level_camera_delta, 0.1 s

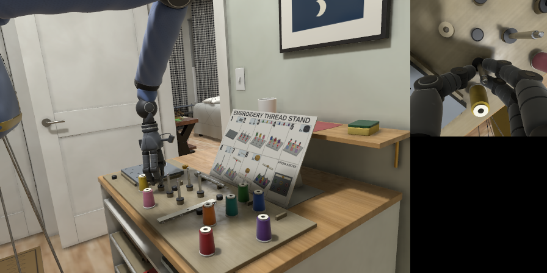R -205 365 1006, 6 99 -11, -21 -10 -97, 7, tips 0 -16 177, 15 15 178, -15 13 179. Camera 422, -2 21 98, 100 8 0

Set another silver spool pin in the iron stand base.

R500500500500500500493t500505500i500495500m500494500
